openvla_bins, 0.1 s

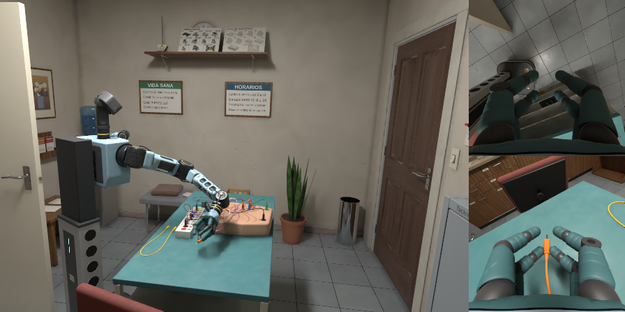R -151 350 1325, -42 62 -67, -80 10 59, 17, tips 18 -17 131, 19 17 131, -19 11 131, -19 -12 131. L -756 77 2053, -10 96 25, 59 -14 79, 24, tips 19 20 131, 19 -20 131, -19 -20 131, -19 21 132. Base. Camera 693, 2 -98 -19

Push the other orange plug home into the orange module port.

128 113 133 124 144 107 39 128 128 128 128 128 128 128 128 128 128 128 128 128 128 128 128 128 128 54 128 128 128 128 128 128 128 128 128 128 128 128 128 128 128
